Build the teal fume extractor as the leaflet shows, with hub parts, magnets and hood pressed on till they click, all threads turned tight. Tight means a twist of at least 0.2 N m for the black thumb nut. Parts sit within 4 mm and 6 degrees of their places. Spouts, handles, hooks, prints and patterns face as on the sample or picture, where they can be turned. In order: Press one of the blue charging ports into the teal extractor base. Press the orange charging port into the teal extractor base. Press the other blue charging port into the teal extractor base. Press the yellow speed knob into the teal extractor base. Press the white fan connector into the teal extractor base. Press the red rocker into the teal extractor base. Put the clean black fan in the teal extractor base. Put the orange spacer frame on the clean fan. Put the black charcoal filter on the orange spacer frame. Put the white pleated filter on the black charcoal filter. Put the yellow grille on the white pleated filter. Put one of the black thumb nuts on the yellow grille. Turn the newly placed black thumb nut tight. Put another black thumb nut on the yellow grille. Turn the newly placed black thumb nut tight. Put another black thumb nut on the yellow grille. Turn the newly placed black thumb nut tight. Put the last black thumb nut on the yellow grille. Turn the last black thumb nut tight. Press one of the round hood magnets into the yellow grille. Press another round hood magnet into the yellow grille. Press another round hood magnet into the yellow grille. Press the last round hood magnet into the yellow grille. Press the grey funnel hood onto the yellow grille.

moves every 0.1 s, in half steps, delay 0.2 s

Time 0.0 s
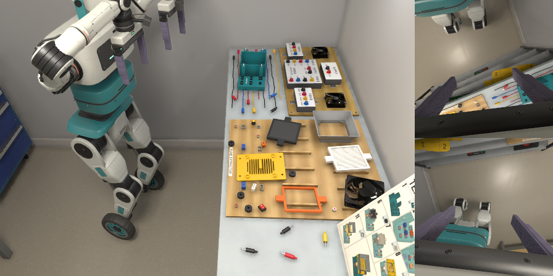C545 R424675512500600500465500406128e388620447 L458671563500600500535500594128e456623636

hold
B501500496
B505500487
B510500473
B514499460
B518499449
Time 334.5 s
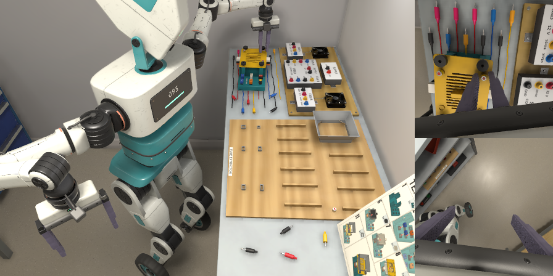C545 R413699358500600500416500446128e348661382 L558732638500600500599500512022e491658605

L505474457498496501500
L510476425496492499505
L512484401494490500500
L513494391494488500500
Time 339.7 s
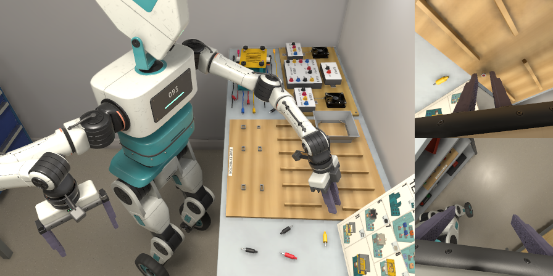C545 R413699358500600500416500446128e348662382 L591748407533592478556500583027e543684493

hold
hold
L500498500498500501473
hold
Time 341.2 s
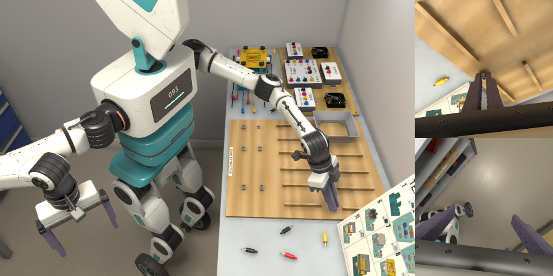C545 R413699357500600500416500446128e348662382 L591747408534591477557500582010e544685495

L469486606501512502500
L468490609501514502500
L468490609502514501500
L468490609502512501500e497488617
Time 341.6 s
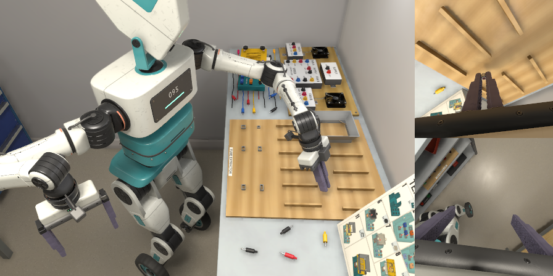C545 R413699358500600500416500446128e348662381 L586742427533591474562500578010e551685518

L470490608501512502500e488484615
L470490608501514502500e478484616
L468490609501514502500e469480612
L468490609501512502500
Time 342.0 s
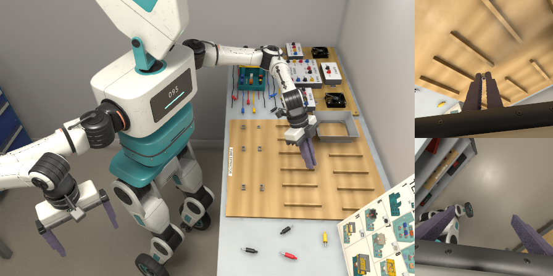C545 R413699358500600500416500446128e348662381 L579740450530591471570500572010e551683544

L468490609502512501500
L468490609502514501500
L470490608501514502500
L470490608501512502500
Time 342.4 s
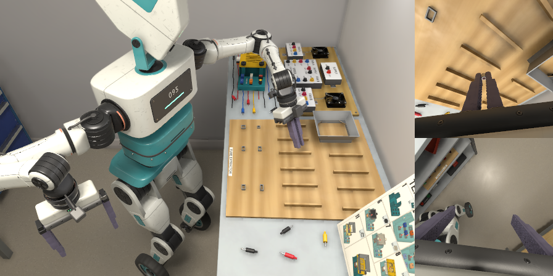C545 R413699358500600500416500446128e348662381 L572737474527591469576500565010e542679569

L470488608500512500500
L469490606500512500500
L469490606501512502500
L470490608501514502500e384452555
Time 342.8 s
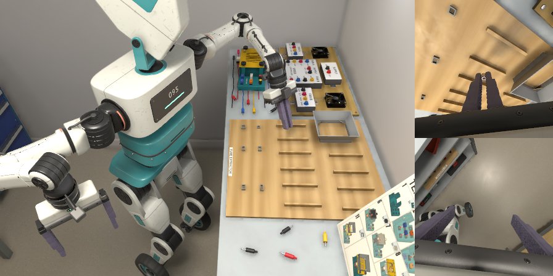C545 R413699358500600500416500446128e348662381 L565735497524591466582500557010e523669591

L468490609502514499500e385462540
L470490608502512499500
L470490608502512501500
L470490608501514502500
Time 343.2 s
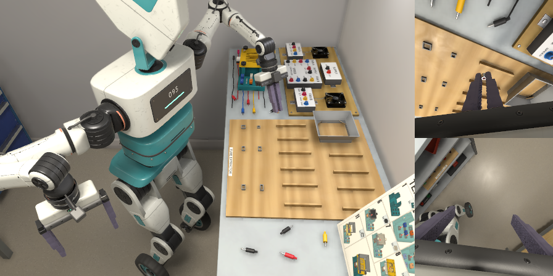C545 R413699358500600500416500446128e348662381 L558733521520591464587500549010e498658603

L470490608500514500500
L468488609502514499500e417504500
L468488609502514499500
L470490608502514501500
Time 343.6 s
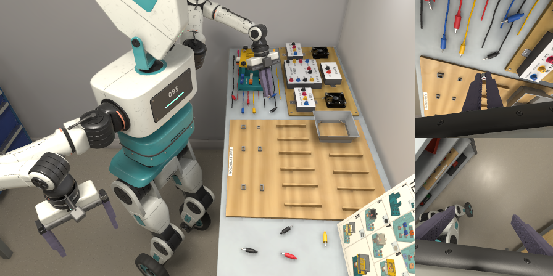C545 R413699358500600500416500446128e348662382 L552730544517591462591500540010e476653605

L470492608502514501500
L469490606502514499500
L469490606500512500500
L470490608501512502500
